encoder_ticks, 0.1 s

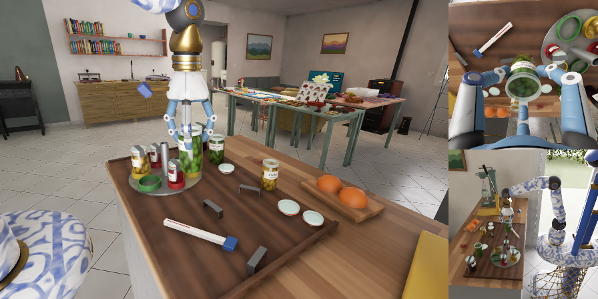R joints -18 9 -19 103 3 67 -59, 464 6 192, 1 -1 -100, 54 84 0, 50, tips 0 -32 146, 28 17 146, -29 17 146. Torso joints 570. Base. Camera 244 -432 366, 54 75 -38, 81 -58 3
1846,2156,1834,3222,2081,2815,1376,50,0,-32,146,28,17,146,-29,17,146,570,0,0,2048

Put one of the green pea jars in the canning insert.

1798,2125,1871,3257,2070,2813,1429,35,0,-15,140,8,4,137,-8,4,137,571,0,0,2048
